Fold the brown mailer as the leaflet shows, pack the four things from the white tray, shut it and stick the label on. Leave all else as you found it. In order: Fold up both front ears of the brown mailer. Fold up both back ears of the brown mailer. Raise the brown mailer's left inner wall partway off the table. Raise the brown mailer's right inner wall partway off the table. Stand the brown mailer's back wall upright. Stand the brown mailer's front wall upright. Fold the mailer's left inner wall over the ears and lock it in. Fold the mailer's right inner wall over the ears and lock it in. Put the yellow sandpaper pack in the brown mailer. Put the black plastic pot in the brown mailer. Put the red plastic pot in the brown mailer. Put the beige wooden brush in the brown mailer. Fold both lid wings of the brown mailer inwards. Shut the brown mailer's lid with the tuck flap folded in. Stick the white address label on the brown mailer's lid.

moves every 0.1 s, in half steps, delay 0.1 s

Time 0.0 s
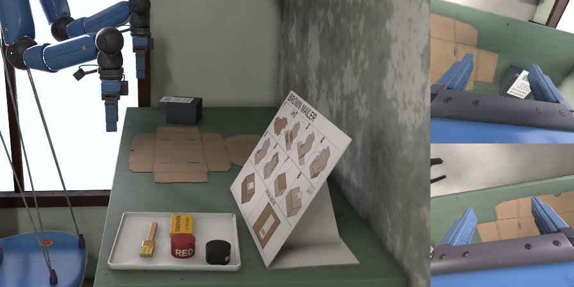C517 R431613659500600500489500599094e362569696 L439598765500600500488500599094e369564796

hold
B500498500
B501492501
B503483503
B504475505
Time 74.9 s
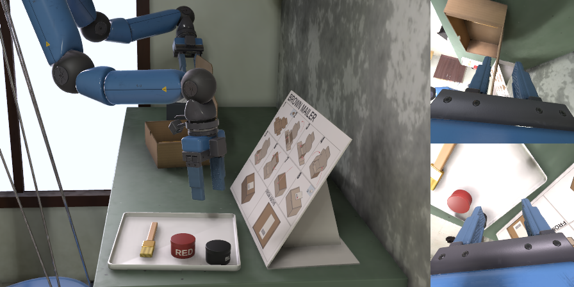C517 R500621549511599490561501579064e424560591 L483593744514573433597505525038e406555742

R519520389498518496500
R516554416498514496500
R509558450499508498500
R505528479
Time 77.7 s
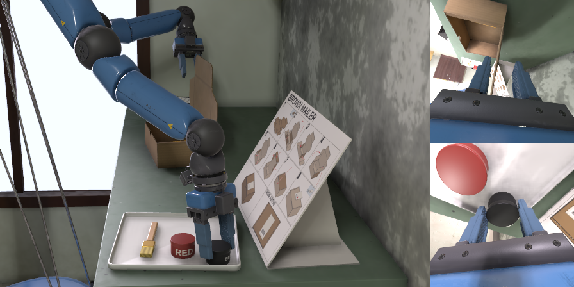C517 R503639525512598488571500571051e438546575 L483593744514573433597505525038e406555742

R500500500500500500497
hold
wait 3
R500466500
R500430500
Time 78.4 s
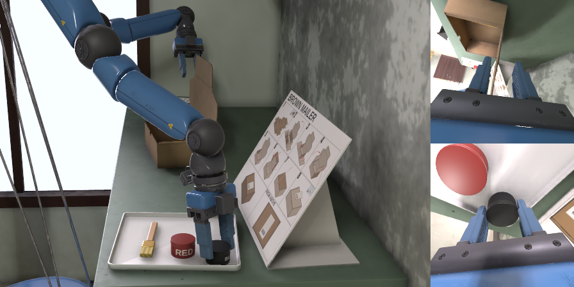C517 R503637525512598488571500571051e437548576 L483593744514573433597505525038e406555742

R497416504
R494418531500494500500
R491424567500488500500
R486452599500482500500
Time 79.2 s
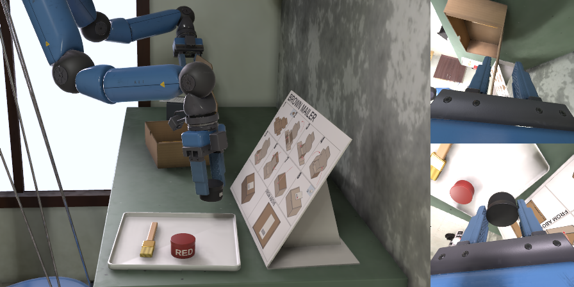C517 R499617559515598490554500584051e417564598 L483593744514573433597505525038e406555742

R482500626501476502500
R481500627501476502500
R481500627502474499500
R482500629502474499500
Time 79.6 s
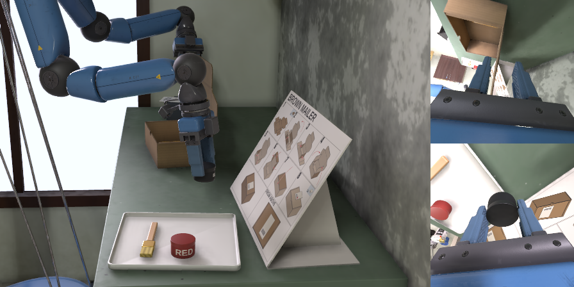C517 R495616587516598493537500593051e407568608 L483593744514573433597505525038e406555742

R483498628502476499500
R482498626501476502500
R481500627501476502500
R481500627502476499500
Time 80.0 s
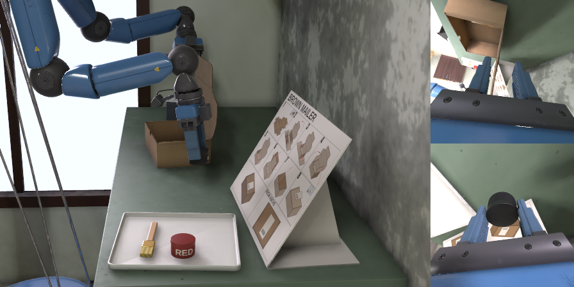C517 R491616614517598496519501598051e402569612 L483593744514573433597505525038e406555742

R482498626502476499500
R483498628501474502500
R484498629501474502500
R491498628502476499500
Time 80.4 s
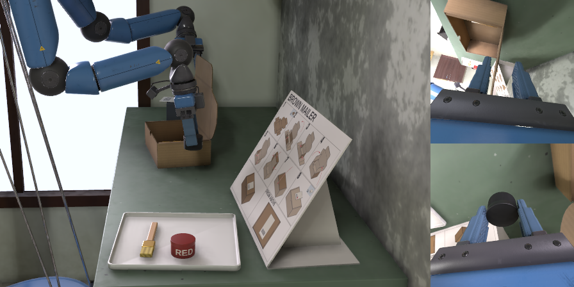C517 R487616642517599499501501600051e402569617 L483593744514573433597505525038e406555742

R496498630502476499500
R500498630503476501500
R501500627503476501500
R501526614500478500500
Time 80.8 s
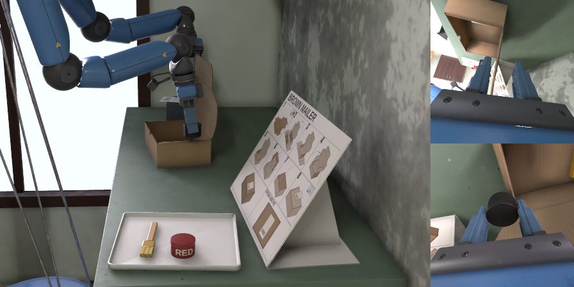C517 R487616670517599503483500598051e410567625 L483593744514573433597505525038e406555742

R501556593500484500500
R500584555502490499500
R502600520
R500582500
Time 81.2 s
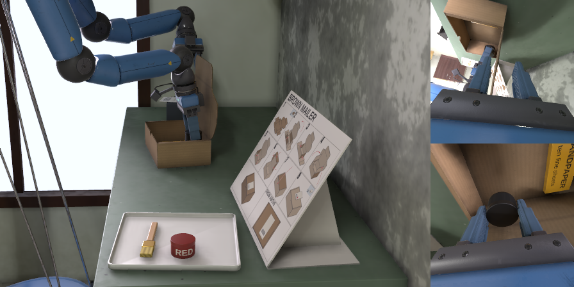C517 R487633683517599504475501597051e414564632 L483593744514573433597505525038e406555742

R501548497502500499511
R500522500
hold
R500500500
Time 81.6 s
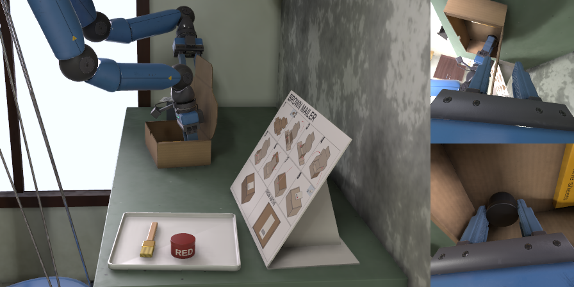C517 R487639683517598504475500597051e415564633 L483593744514573433597505525038e406555742

hold
hold
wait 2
R500446500
R500396496
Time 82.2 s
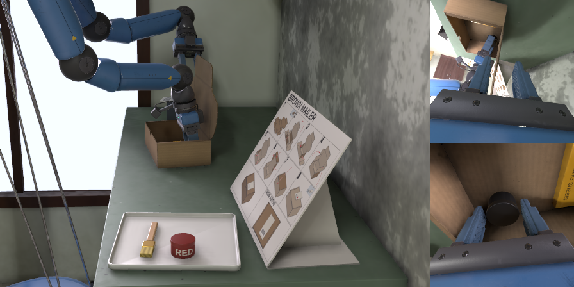C517 R487638683517598504475500597062e414564632 L483593744514573433597505525038e406555742

R498386476
R498406451
R498452417
R499496389499500503503
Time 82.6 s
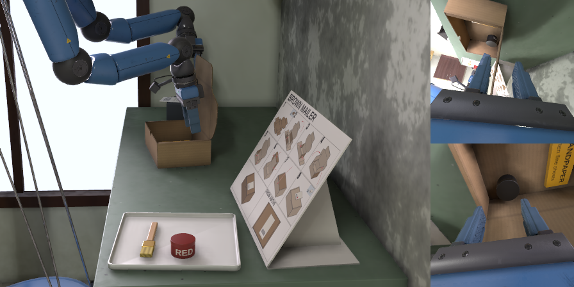C517 R487616675518598505474500597062e410567626 L483593744514573433597505525038e406555742

R498518376
R500520375
R499514377
R498508376
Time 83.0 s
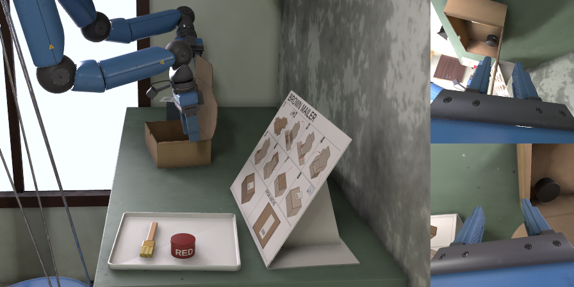C517 R486620648516599505474499597065e401569616 L483593744514573433597505525038e406555742

R500504375
R501502376
R501500376
R500500375
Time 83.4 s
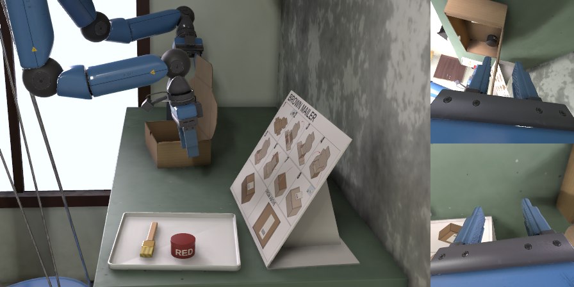C517 R486620621516599505474499597065e397570612 L483593744514573433597505525038e406555742

R502500374
R502500374
R500500375
R500498375
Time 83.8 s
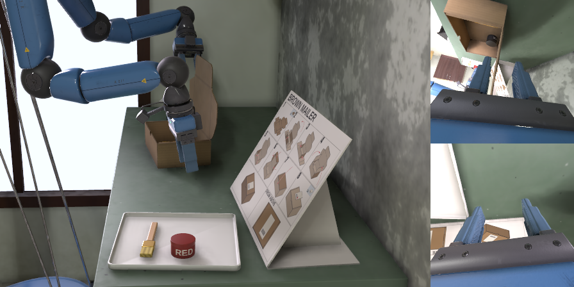C517 R486621594516599505474499597065e399570609 L483593744514573433597505525038e406555742

R502498374
R502498374
R502500374
R502500374
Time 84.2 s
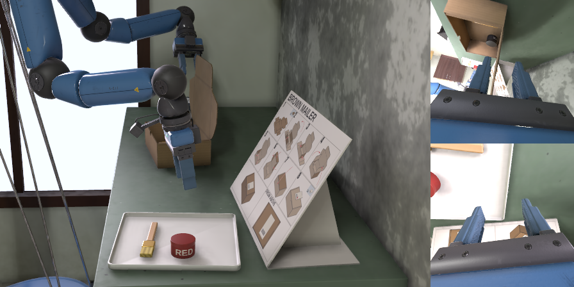C517 R486620566516599505474499597065e407568600 L483593744514573433597505525038e406555742

R502498374
R502504378
R501536402
R501562431
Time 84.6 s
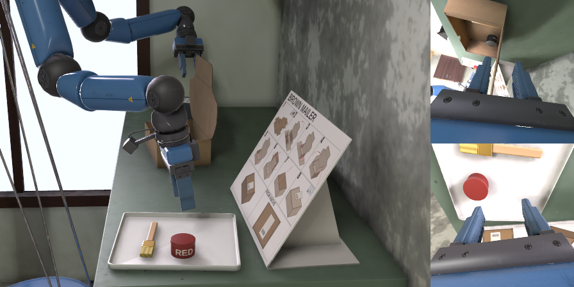C517 R486622540517598505474500597065e416562587 L483593744514573433597505525038e406555742

R500546466
R501514490
hold
R501498502
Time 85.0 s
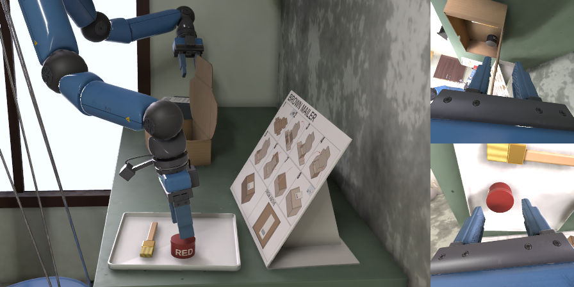C517 R486630533516599505474500597065e418561584 L483593744514573433597505525038e406555742

hold
hold
R501518497
R500536496
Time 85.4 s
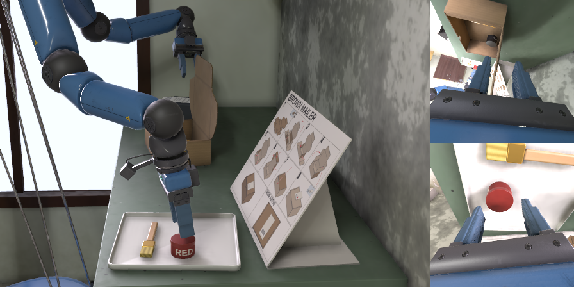C517 R486630533516599504474500597065e418561584 L483593744514573433597505525038e406555742

R498540496
R498536496
R496522497
R499506498
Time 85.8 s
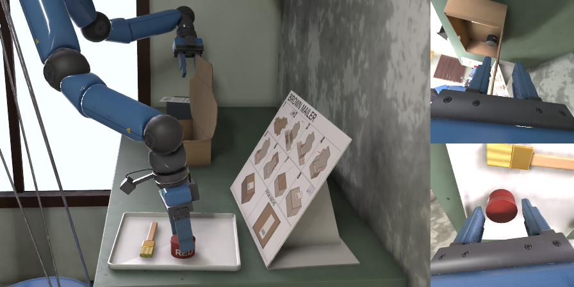C517 R486639532516599504474500597065e420559582 L483593744514573433597505525038e406555742

R500500500
R500500500500500500497
hold
hold
R500498500
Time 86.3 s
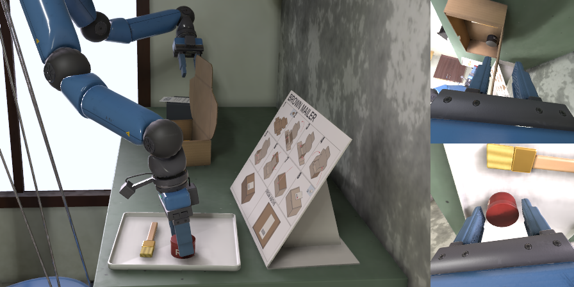C517 R486639532516599504474500597065e420559582 L483593744514573433597505525038e406555742

R500498500500500500497
hold
R500500500500500500497
hold
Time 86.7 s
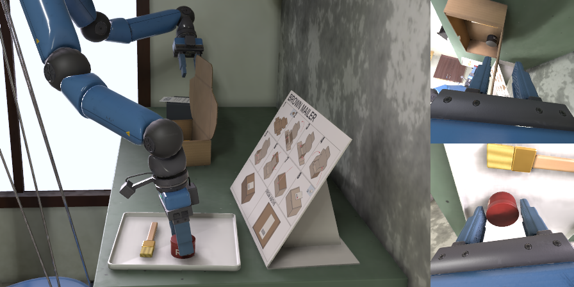C517 R486639532516599504474500597057e420559582 L483593744514573433597505525038e406555742

R500498500500500500497
hold
R498500501500500500497
hold
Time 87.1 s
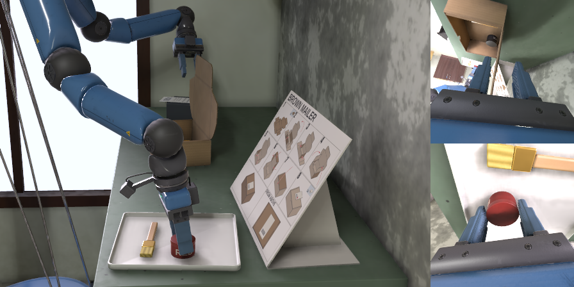C517 R486639532516599504474500597051e420559582 L483593744514573433597505525038e406555742

R500500500500500500497
hold
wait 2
R500448500
R500400504
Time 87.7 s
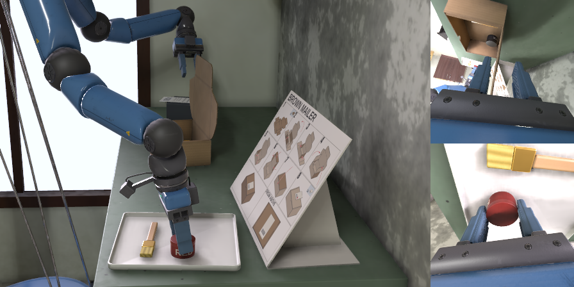C517 R486638533516599505474500597050e419560583 L483593744514573433597505525038e406555742

R496394530
R492414561
R492452593
R492484614
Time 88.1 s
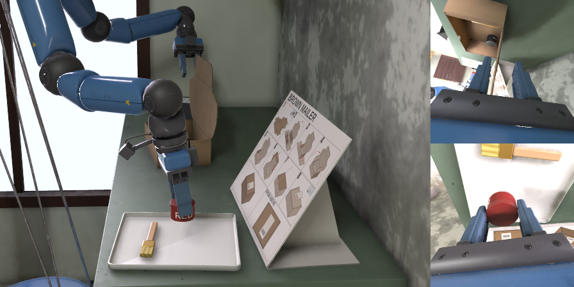C517 R485617541517599504475501597050e413565592 L483593744514573433597505525038e406555742

R489498622502500499500
R489498622
R489498622
R488498623
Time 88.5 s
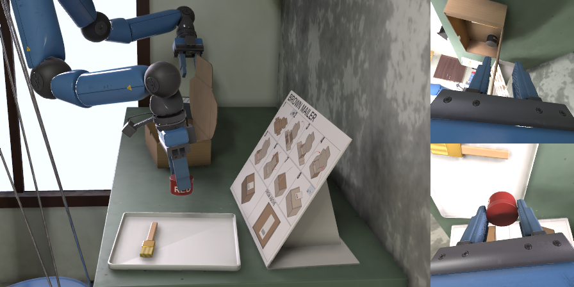C517 R483617564517598504475501597050e405568602 L483593744514573433597505525038e406555742

R488498623
R489498622
R489500622
R489500622
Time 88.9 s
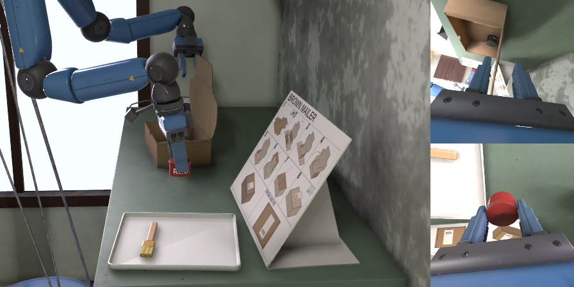C517 R481616594517598504475501597050e393570611 L483593744514573433597505525038e406555742

R489498622
R489498622
R489498622
R489498622
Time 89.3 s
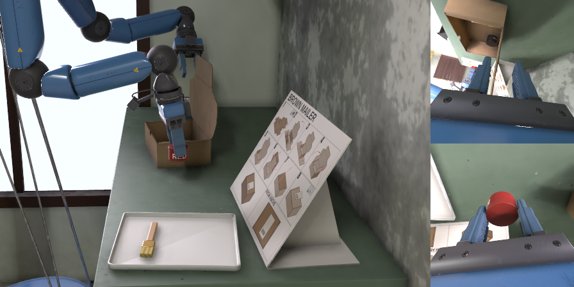C517 R479616621517598504475501597050e390570612 L483593744514573433597505525038e406555742

R491498621
R492498623
R489498622
R489496622
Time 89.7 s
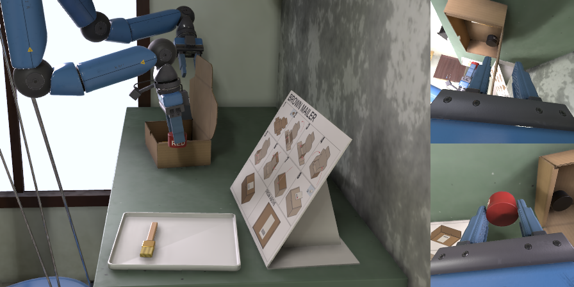C517 R477616647517598504475501597050e395570615 L483593744514573433597505525038e406555742

R489496622
R490496624
R490498624
R490504619
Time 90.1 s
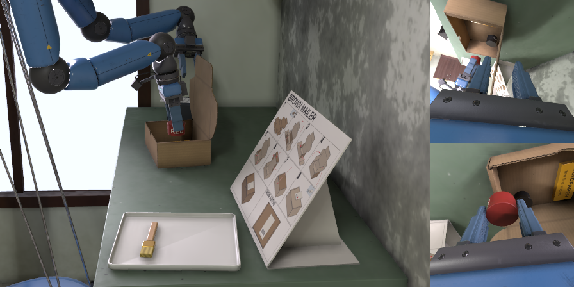C517 R475615674517598504475500597050e403568624 L483593744514573433597505525038e406555742

R491532601
R493566575
R495590541
R499596514
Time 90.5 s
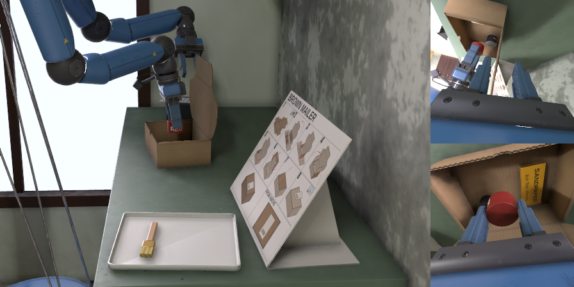C517 R473625694517598504475500597050e408565633 L483593744514573433597505525038e406555742

R500572500
R499540498500500500511
R500518500500500500500
R500506500
